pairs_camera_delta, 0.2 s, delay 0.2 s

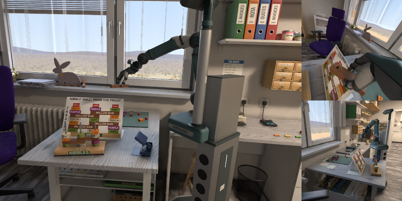R -209 -110 1316, -37 93 -6, -64 -21 74, 26, tips 15 25 124, 23 67 125, 7 64 125. Base. Camera 1341, 4 -97 -23

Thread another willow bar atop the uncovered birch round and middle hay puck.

position x=-8 y=+20 z=-105 rotation rx=+0.0 ry=-11.1 rz=-2.5 grip=-15 thumb thumb_x=+1 thumb_y=+15 thumb_z=-4 index index_x=-1 index_y=-6 index_z=-1 middle middle_x=-1 middle_y=-8 middle_z=-4 | base forward=+0 left=+0 turn_left=+0.0
